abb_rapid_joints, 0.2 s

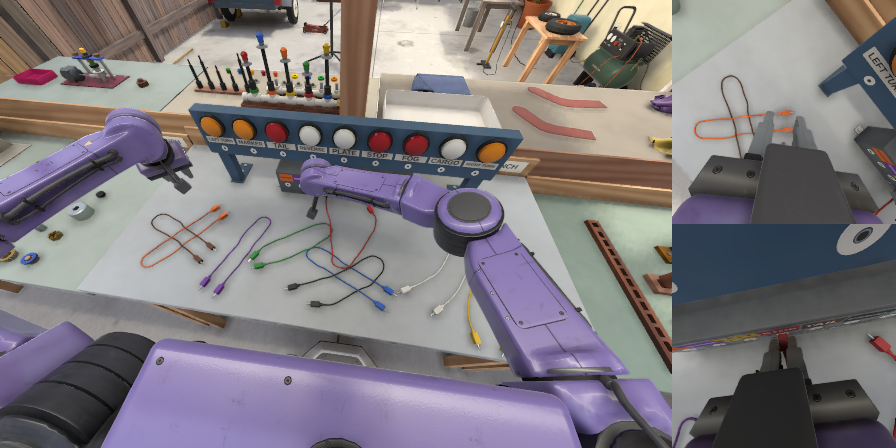R joints 89 -8 71 58 -94 -75 101, 624 101 58, 55 -2 -83, -3 -100 0, 12. L joints 142 84 42 111 -83 -94 95, 512 484 194, 39 32 -86, 64 -77 0, 30. Torso joints 739. Base. Head 7 56. Camera 115 8 624, 56 7 -83, 12 -99 0
T_ROB_R: MoveAbsJ [88.7,-8.5,71.4,57.9,-94.2,-75.3,100.6], vmax, fine, tool0;
T_ROB_R: g_MoveTo 12.3;
T_ROB_L: MoveAbsJ [141.6,83.6,41.8,110.7,-83.4,-94.0,95.3], vmax, fine, tool0;
T_ROB_L: g_MoveTo 29.8;
Set_torso [739.5];
Set_base [0.0,0.0,0.0];
Set_head [7.1,56.1];

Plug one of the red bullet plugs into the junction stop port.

T_ROB_R: MoveAbsJ [88.1,-9.1,72.6,54.9,-91.8,-75.5,97.1], vmax, fine, tool0;
T_ROB_R: g_MoveTo 0.0;
T_ROB_L: MoveAbsJ [141.2,82.9,41.7,110.0,-83.3,-93.3,95.0], vmax, fine, tool0;
Set_base [0.1,0.0,0.0];
